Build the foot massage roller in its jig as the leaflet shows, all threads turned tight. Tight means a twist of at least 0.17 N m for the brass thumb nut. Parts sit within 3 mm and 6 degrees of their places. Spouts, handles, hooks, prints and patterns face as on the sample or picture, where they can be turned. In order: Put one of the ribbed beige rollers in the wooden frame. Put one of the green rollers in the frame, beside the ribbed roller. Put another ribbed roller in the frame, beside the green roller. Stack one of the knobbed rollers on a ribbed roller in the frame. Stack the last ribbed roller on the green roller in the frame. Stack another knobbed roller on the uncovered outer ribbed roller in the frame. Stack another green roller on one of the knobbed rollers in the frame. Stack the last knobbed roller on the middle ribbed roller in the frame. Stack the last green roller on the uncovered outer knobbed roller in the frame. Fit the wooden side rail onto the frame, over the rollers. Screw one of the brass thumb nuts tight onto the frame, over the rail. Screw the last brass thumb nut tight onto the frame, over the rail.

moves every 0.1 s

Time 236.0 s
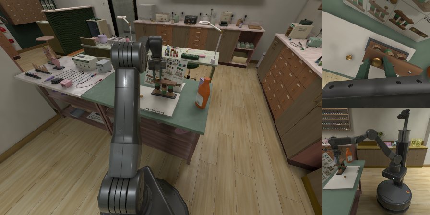C543 R491614443500600500599500512033e472541354 E468543

R500499499500477500500
R500499499500457500500
R500499498500448500500
R500499498500446500500
R500498499500445500500
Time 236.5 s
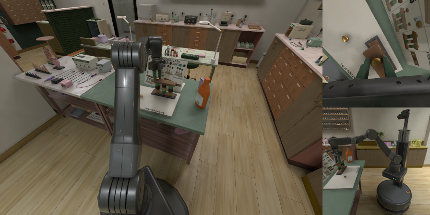C543 R491614443500600500572500569032e472541354 E468543

R500499499500445500500
R500499499500446500500
R500499499500446500500
R499499499500446500500
R499499499500446500500
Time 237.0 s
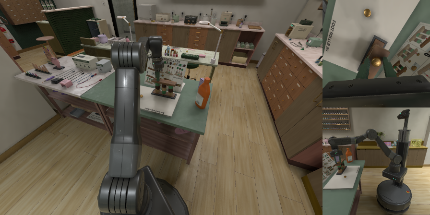C543 R491614443500600500468500595032e471541354 E468543

R500499499500445500500
R500499499500445500500
R500499498500446500500
R500499498500446500500
R500498499500446500500
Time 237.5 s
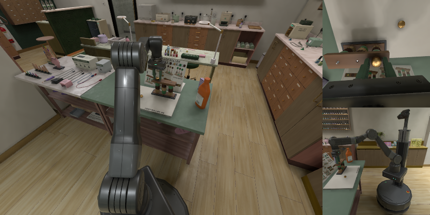C543 R492614443500600500402500521032e472541353 E468543

R499499499500446500500
R499499499500445500500
R500499499500445500500
R500499499500446500500
R500499499500450500500
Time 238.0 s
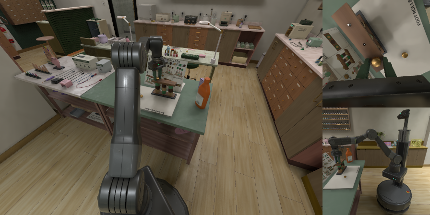C543 R491614443500600500425500434032e472541354 E468543

R499499499500468500500
hold
hold
R500499499500500500487
hold
hold
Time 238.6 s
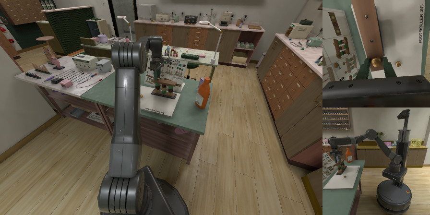C543 R491614443500600499455499411032e472542354 E468543

hold
hold
hold
R500498498501504500494
R500498498501523500500
R500498498500544500500
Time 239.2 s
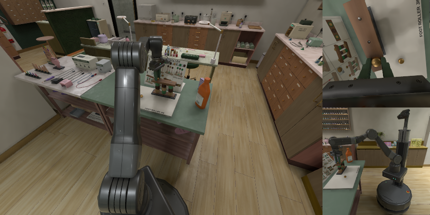C543 R491614443500600500436500423024e472541353 E468543

R500499499499553500504
R499499499500551500500
R499499499500532500500
R500499498500512500500
R500499498500503500500
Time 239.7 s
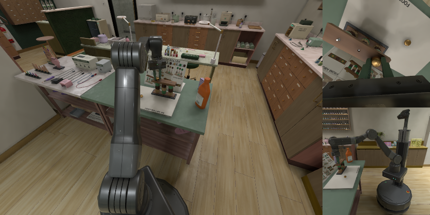C543 R491614443500600500404500472024e472541354 E468543

hold
hold
hold
R500499499500523500500
R500499499500546500500
R499499499500553500500
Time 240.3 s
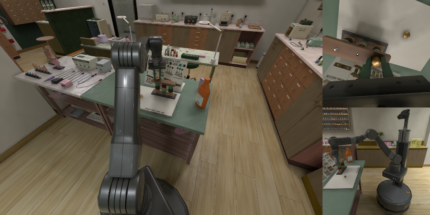C543 R491614443500600500400500505024e472541354 E468543

R500499499500550500500
R500499499500532500500
R500499499500512500500
hold
hold
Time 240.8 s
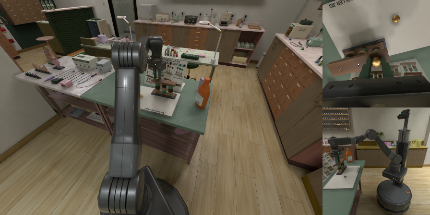C543 R491614443500600500414500551023e472542354 E468543

R500499499500501500510
R500499499500501500509
hold
hold
R499497498501499500500
R498488497501490500500
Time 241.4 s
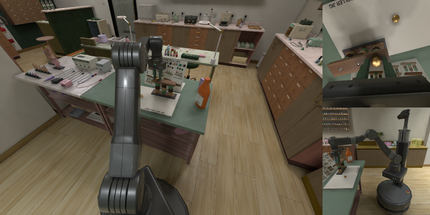C543 R492614443500600500414500551032e472541354 E468543

R496480496500480500508
R488484490500468500500
R480494482500459500500
R475501478500454500500
R473505479500453500500
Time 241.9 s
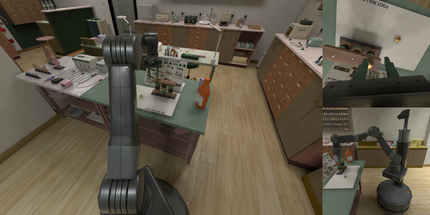C543 R484609437500600500401500490040e468535347 E468543

R474511482500454500500
R476515486500454500500
R479519491500453500500
R480521494500453500500
R481525496500453500500
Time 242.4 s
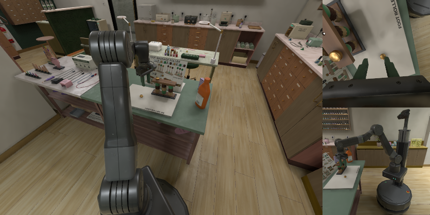C543 R471618431500600500445500417040e463532343 E468543

R482526498500454500500
R483527500500454500500
R484528501500456500500
R487523501501464500500
R491516501501474500500
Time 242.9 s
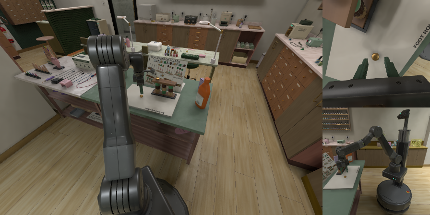C543 R463633431500600500523500403040e458535347 E468543

R495507500500486500500
hold
hold
hold
R501507499
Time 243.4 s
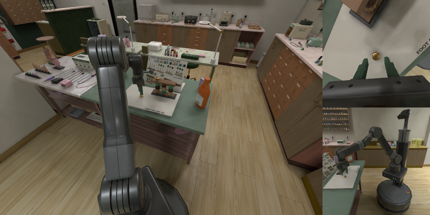C543 R461635431500600500535500406040e458536348 E468543

R501516499
R500520499
R500517499500500500460
R500510499
hold
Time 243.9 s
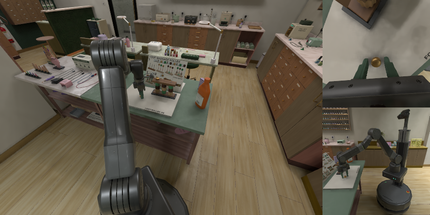C543 R462644431500600500535499406028e457539351 E468543

hold
hold
hold
R500488499501498500500
R500476499501495500500
R504464498500492500500
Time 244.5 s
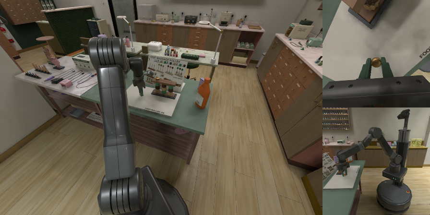C543 R462639431500600500538500407023e458537349 E468543

R509457497500489500500
R520457495500486500500
R530463493500485500500
R538469492500484500500
R542473492500483500500
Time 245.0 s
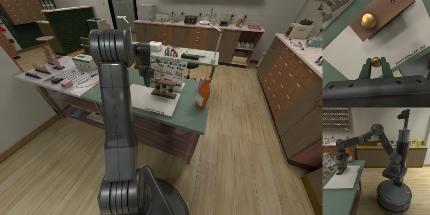C543 R477617429500600500563500423023e464530341 E468543

R544476493499483500500
R545479496500482500500
R546483501500481500500
R547489505500481499500
R546496510500481499500
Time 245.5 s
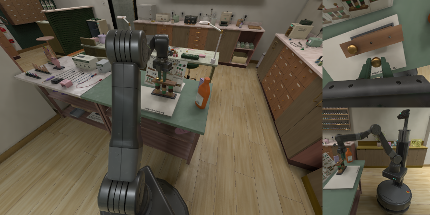C543 R502609430500600500586500449023e475531342 E468543

R543501513500482500500
R533504513500486500500
R522504510501491500500
R511501505501495499500
hold
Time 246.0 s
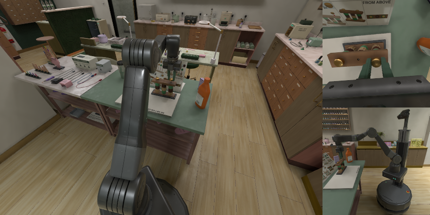C543 R515610435500600500594500467023e482538349 E468543

hold
R499499499
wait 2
R500502499
R500505499
R500506499
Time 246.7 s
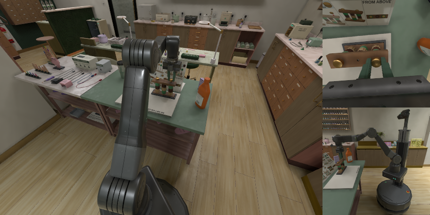C543 R515611435500600500594500466023e482538350 E468543

R499505499500504500500
R499502498500522500500
R499501499500542500500
R499501499500551500500
R499501499500553500500
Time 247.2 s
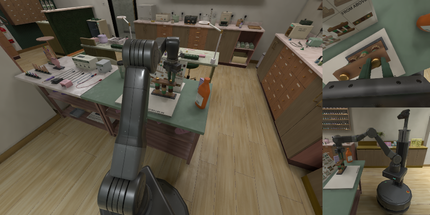C543 R515613435500600500572500431023e482539350 E468543

R499501499500553500500
R499501499501553500500
R499501500501553500500
R499501500500553500500
R499501500501553500500
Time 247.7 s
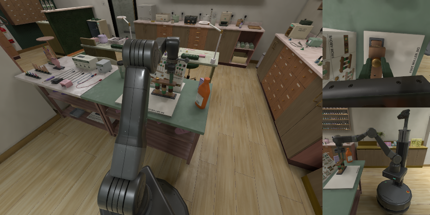C543 R516613435500600499472499404023e482539350 E468543

R499501500501554500500
R499501500501554500500
R499501501501553500500
R499501501501553500500
R499501501501553500500
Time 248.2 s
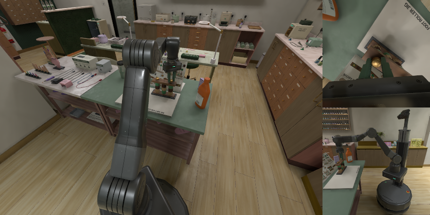C543 R515613435500600500404500471023e483539350 E468543

R499501500500553500500
R499501500500553500500
R499501500500553500500
R500501500501553500500
R500501499501554500500
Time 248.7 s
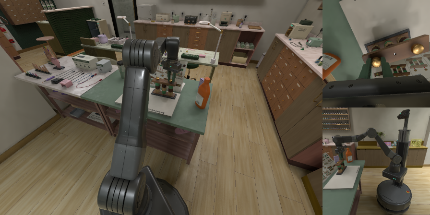C543 R515613435500600500424500564023e482539350 E468543

R500501499501554500500
R500500500500553500500
R500500500500553500500
R500500499501553500500
R500500499501553500500
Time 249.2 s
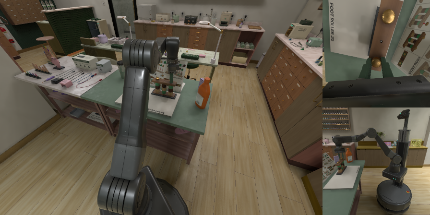C543 R515613435500600499503501600023e482539350 E468543

R501500499501553500500
R501500499500553500500
R501500499500553500500
R501500499500553500500
R500499499500553500500
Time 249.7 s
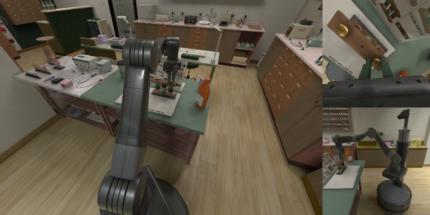C543 R515613435500600500590500544023e483539350 E468543

R500499498500550500500
R500499498500531500500
R500499499500511500500
hold
hold
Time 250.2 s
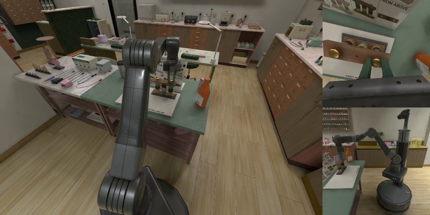C543 R515613435500600500600500497023e482539350 E468543

R500499499500500500510
R500499499500500500509
hold
hold
R500499498501496500500
R499499498501477500500
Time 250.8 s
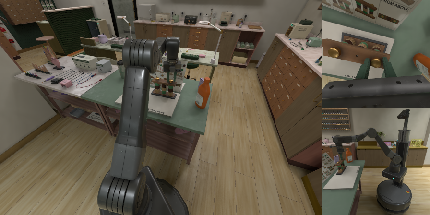C543 R515613435500600500600500504032e482538350 E468543

R499499499500458500500
R499499499500450500500
R500499499500448500500
R500499499500447500500
R500499499500447500500
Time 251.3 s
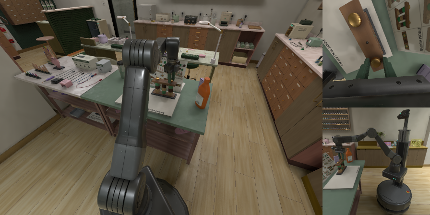C543 R515613435500600500555500584032e482539350 E468543

R500499498500448500500
R500499498500448500500
R500499499500447500500
R499499499500447500500
R499499499500448500500
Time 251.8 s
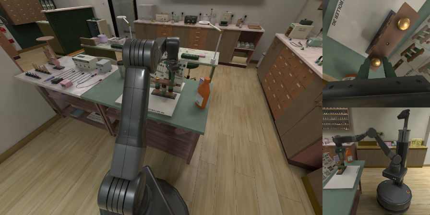C543 R515613435500600500460500591032e482538350 E468543

R500499499500448500500
R500499499500447500500
R500499499500447500500
R500499499500448500500
R500499499500448500500
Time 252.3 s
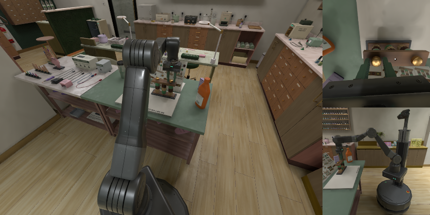C543 R515613435500600500401500516032e483539350 E468543

R499499499500447500500
R499499499500447500500
R500499498500448500500
R500499498501448500500
R500498499501447500500
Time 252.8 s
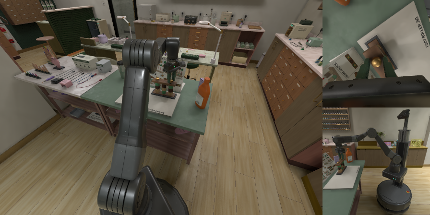C543 R515613435500600500433500426032e482538350 E468543

R500498499500447500500
R500499499500448500500
R500499499500448500500
R499499499500447500500
R499499499500447500500
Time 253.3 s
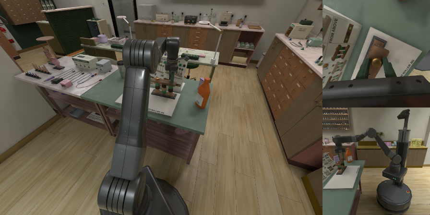C543 R515613435500600499516499401032e483539350 E468543

R500499499501448500500
R500499499501448500500
R500499498500447500500
R500499499500451500500
R500499499500470500500
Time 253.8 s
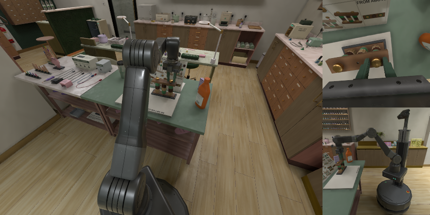C543 R515613435500600500593500463032e483539350 E468543

R499499499500489500500
hold
R500499499501500500487
hold
hold
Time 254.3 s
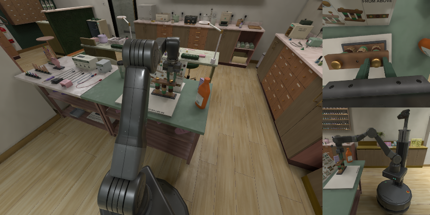C543 R515613435500600500594500467032e482538350 E468543

hold
hold
hold
R499499499500504500500
R499499499500522500494
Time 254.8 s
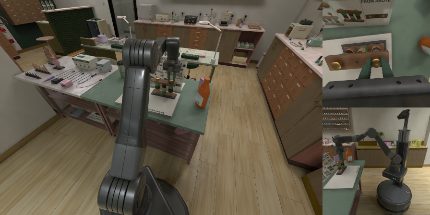C543 R515613435500600500592500460024e482538350 E468543

R499499499500542500500
R499499499500551500500
R499499499500552500500
R499499499500552500500
R499499499500553500500
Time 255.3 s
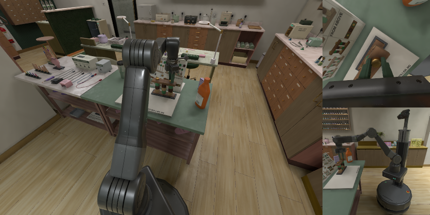C543 R515613435500600500521500402024e482538350 E468543

R499499499500553500500
R499499499500552500500
R499499500500552500500
R499499500500553500500
R499499500501553500500
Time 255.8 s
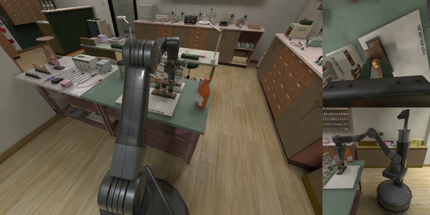C543 R516613435500600499437500422023e482539350 E468543

R499499500501553500500
R499499500501553500500
R499499500500552500500
R499499500500552500500
R499499500501553500500
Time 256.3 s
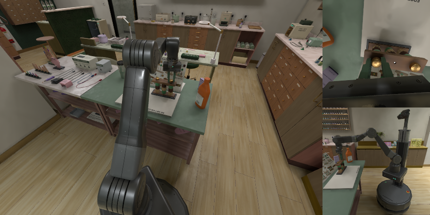C543 R515613435500600499402500520023e482539350 E468543

R499499499501553500500
R500499499501552500500
R500499500501552500500
R500499500500553500500
R500499499500553500500
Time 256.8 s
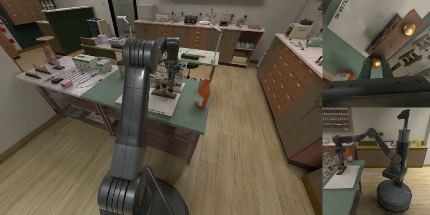C543 R515613435500600499455501589023e482539350 E468543

R500499499501553500500
R500499499501552500500
R501499499500552500500
R501499499500553500500
R501499498500553500500
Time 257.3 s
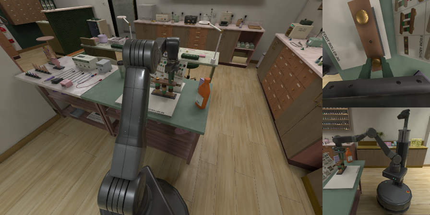C543 R515614435500600500559500581023e483539350 E468543

R500499498500552500500
R500499498500552500500
R500499498500553499500
R500499498500549500500
R500499498500530500500
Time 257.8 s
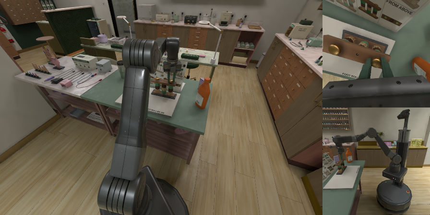C543 R515614435500600500600500508023e483539350 E468543

R500499498500511500500
hold
hold
R500499498499500500510
R500499498499500500509
hold
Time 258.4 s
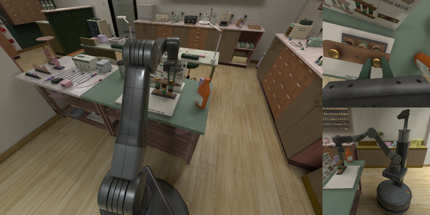C543 R515614435500600500600500497023e483539350 E468543

hold
hold
hold
R499499499500496500500
R499499499501477500500
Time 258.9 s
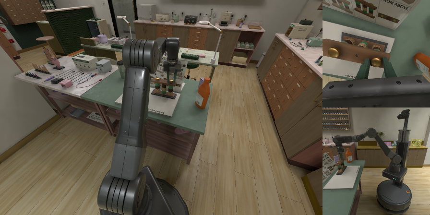C543 R515614435500600500600500500032e483539350 E468543

R500499499501458500500
R500498499500450500500
R500499499500448500500
R499499499500447500500
R500499499500447500500
